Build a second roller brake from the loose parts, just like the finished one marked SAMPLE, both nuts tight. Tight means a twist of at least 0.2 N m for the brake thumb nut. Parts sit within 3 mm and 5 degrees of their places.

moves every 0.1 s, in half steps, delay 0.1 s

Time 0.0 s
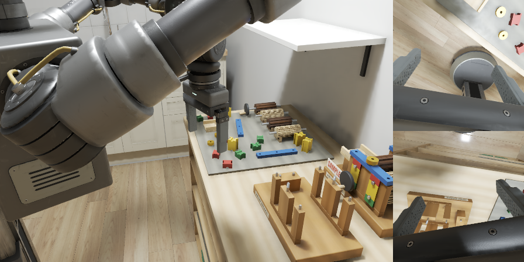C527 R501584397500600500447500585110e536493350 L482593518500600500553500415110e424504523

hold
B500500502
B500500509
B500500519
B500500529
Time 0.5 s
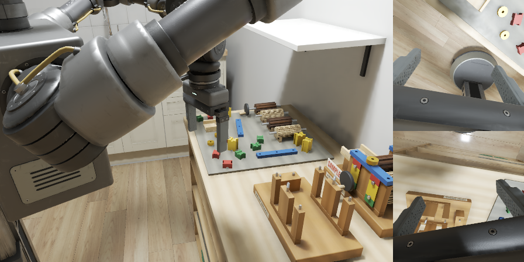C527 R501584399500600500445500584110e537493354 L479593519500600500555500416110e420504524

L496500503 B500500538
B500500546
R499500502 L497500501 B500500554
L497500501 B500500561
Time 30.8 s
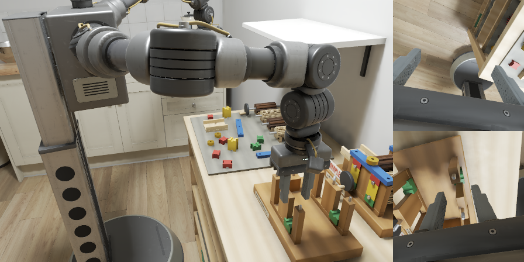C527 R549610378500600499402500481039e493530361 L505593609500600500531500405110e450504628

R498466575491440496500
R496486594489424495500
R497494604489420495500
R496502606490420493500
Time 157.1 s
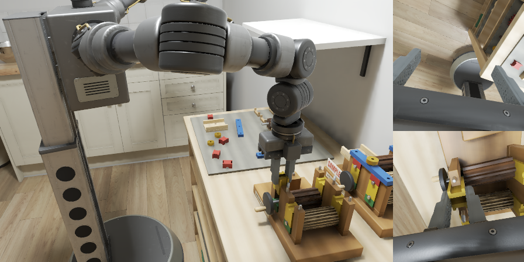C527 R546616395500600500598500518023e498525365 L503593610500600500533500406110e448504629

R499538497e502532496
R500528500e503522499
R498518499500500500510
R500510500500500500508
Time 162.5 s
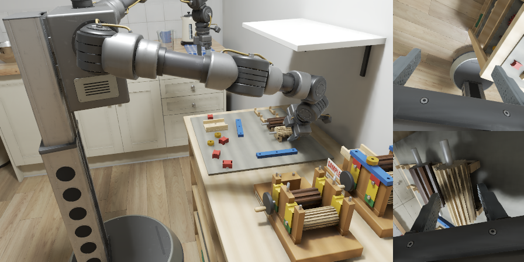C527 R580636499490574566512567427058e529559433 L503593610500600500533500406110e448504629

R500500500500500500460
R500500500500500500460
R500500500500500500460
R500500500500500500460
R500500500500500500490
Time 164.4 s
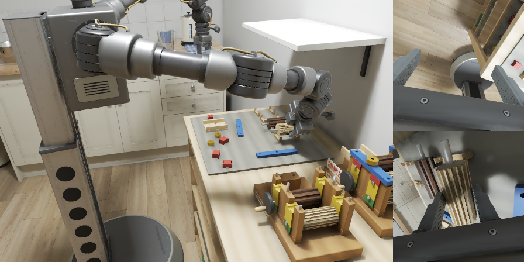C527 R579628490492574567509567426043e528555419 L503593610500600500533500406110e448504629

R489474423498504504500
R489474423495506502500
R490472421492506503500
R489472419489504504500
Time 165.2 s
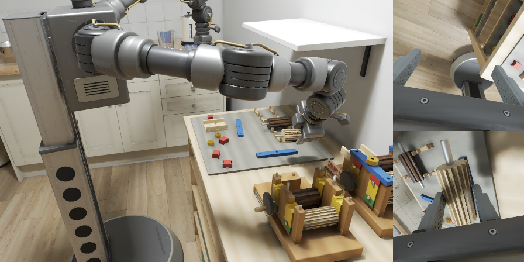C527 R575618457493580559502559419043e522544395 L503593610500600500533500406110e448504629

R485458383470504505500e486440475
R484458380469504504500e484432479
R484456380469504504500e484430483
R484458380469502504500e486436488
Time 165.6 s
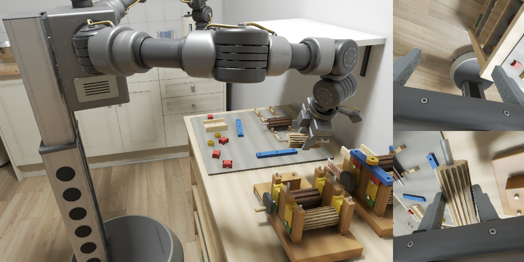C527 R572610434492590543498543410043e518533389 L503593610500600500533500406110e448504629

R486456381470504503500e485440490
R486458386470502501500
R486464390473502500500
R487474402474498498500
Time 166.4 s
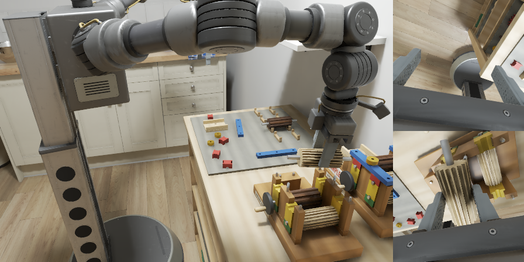C527 R566599393493599510500510401043e511519381 L503593610500600500533500406110e448504629

R485548437487474489500
R488548456490480493500
R495542475496488496500
R500528491
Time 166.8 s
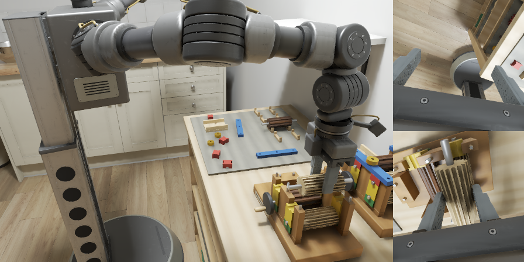C527 R563608380499600501516501401043e506523373 L503593610500600500533500406110e448504629

R499516497
hold
hold
hold
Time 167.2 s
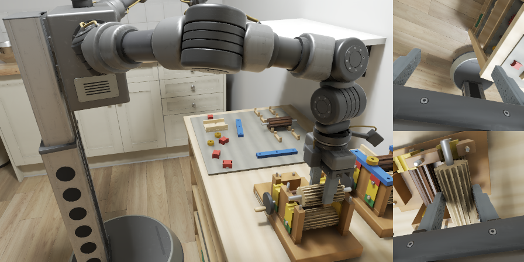C527 R563612379500600500518500402043e505525373 L503593610500600500533500406110e448504629

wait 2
R500500500
hold
R500502500
R500504500
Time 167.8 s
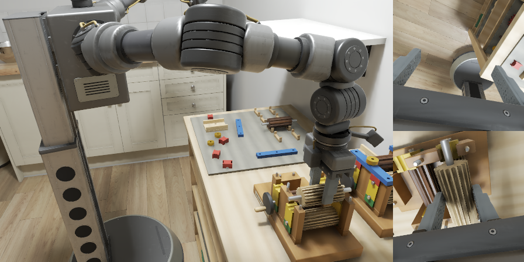C527 R563612379500600501518501402043e505525373 L503593610500600500533500406110e448504629

R500506500
R500506500
R498506499
R497506501
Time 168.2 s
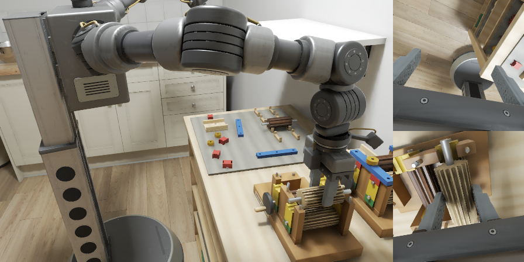C527 R563613379500600500518501402043e506525373 L503593610500600500533500406110e448504629

R499506502
R500506500
R500506500
R500508500
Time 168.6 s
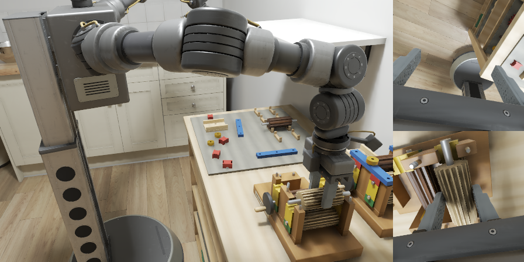C527 R563615379500600500518501402043e506526373 L503593610500600500533500406110e448504629

R500510500
R500510500
R500510500
R499508502
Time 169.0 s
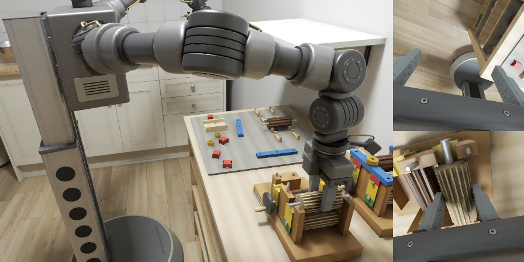C527 R563617379500600500518501402043e506527373 L503593610500600500533500406110e448504629

R499508502
R498506499
R498504499
hold
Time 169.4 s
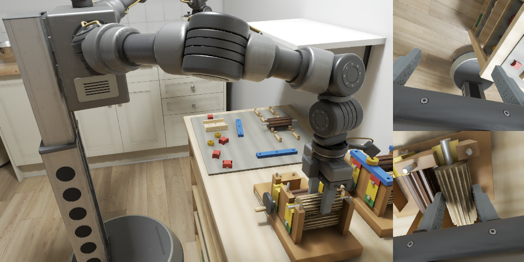C527 R563619379500600501518501402043e506528373 L503593610500600500533500406110e448504629

hold
R500500500498500499510
R500500500498500499509
hold
hold
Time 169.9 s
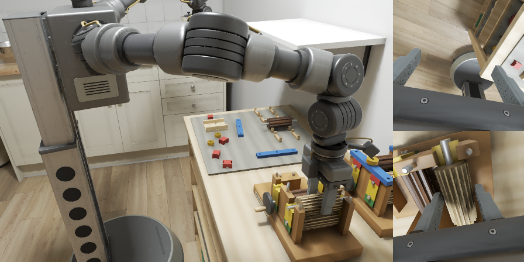C527 R563619379500600500518500402053e506528373 L503593610500600500533500406110e448504629

hold
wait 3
R500480500
R499456502500500500508
R500430509501500498500
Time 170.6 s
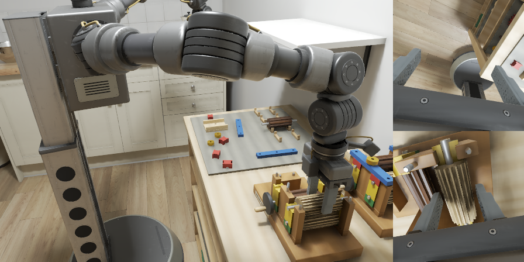C527 R563617379500600500518500402052e506528373 L503593610500600500533500406110e448504629

R500422522502500496500
R505442563504500488500
R506470604503500481500
R507490629503500477500
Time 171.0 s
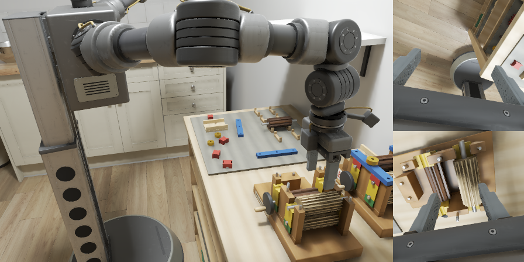C527 R564604387506600501518500402060e503522371 L503593610500600500533500406110e448504629

R509494634504500473500
R509500634506500474500e514496516
R506508635506500474500e526496529
R507518633506500474500e536500540
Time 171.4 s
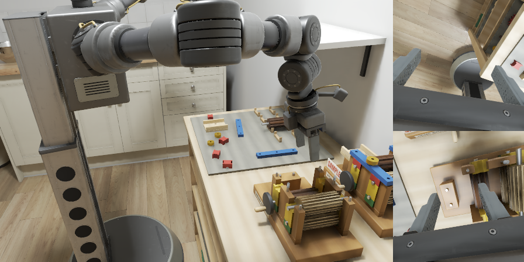C527 R566603413523597503517499402060e504522372 L503593610500600500533500406110e448504629

R507526633506500474500e545504554
R508530631506500474500
R508530631506498474500
R508528631506498474500
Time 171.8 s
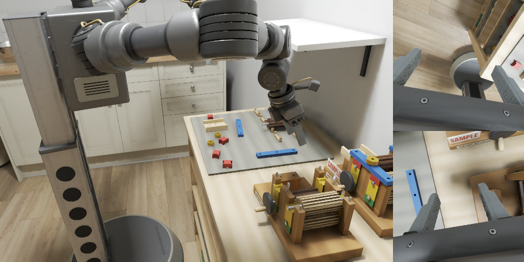C527 R567608439540592506517499401060e513522382 L503593610500600500533500406110e448504629

R507530633506500474500e558518603
R506528631506500474500e554516612
R506528631504500473500
R506528631504500473500
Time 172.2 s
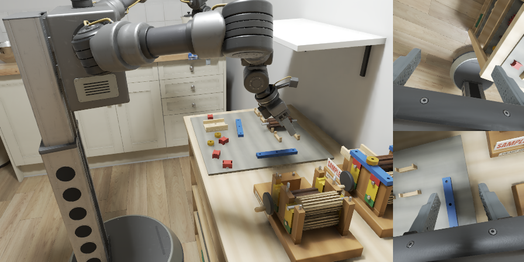C527 R569615468557582510517500402060e526527408 L503593610500600500533500406110e448504629

R506528631504500475500
R505522632504498478500
R504516631504498484500
R502510631503500490500e502520635
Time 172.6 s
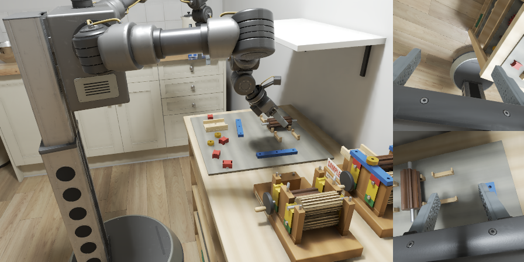C527 R570619491567573512518500402060e531532428 L503593610500600500533500406110e448504629

R501506628
R501512610
R499528582
R500540545
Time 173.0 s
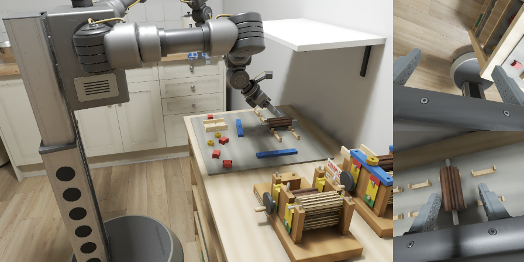C527 R570622515570571512517500401060e530537452 L503593611500600500533500406110e448504629

R500542513
R501528498
hold
R501500498
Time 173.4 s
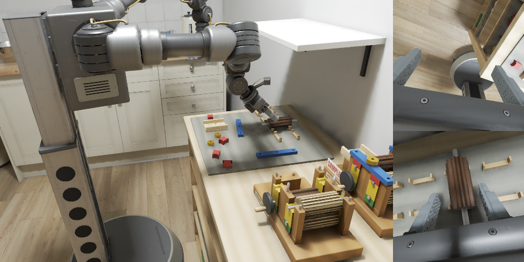C527 R570628518570571512517500402060e528543458 L503593610500600500533500406110e448504629

hold
hold
R510510498500502500500
R521522499
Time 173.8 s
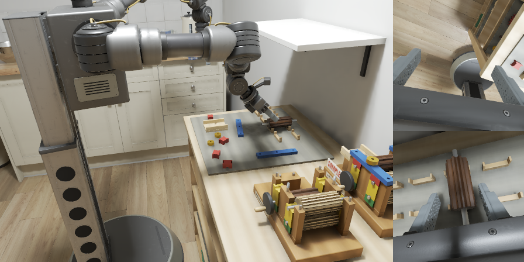C527 R570628518570571512517500402060e528543458 L503593611500600500533500406110e448504629

R526530502500502500500
R528528503
R525526504
R521522502
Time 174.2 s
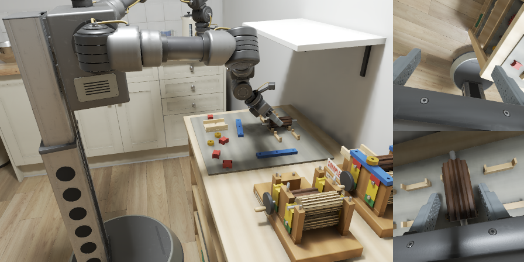C527 R576634518570571511516500401060e528547459 L503593611500600500533500406110e448504629

R513514502
hold
hold
R500500500500500500460
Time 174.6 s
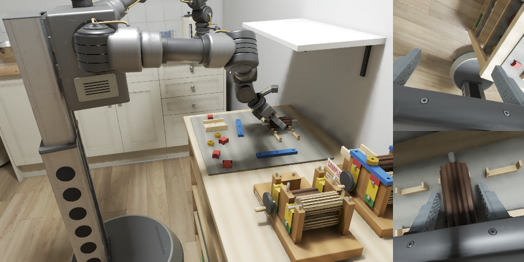C527 R578636519570571511516500401060e528549460 L503593610500600500533500406110e448504629

R500500500500500500460
R500500500500500500460
R498500499500500500460
R498500499500500500490
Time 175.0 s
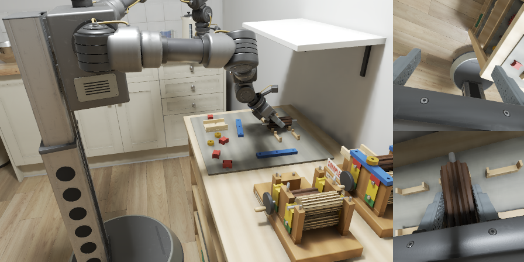C527 R578636519570571511516500401043e528549460 L503593610500600500533500406110e448504629

R500500500500500500490
R500500500500500500490
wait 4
R500478500
R496458496500498500500
R479450479500480500500e515446447
R453462454500458500500
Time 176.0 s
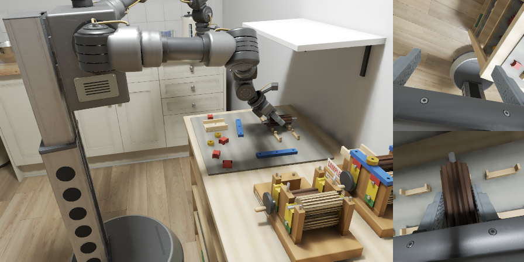C527 R577631519569571513518500402043e529544456 L503593611500600500533500406110e448504629

R428480428500438500500e518458335
R413492414499426502500e503484298
R403500407501420503500e478522270
R402498409502418501500e454538274
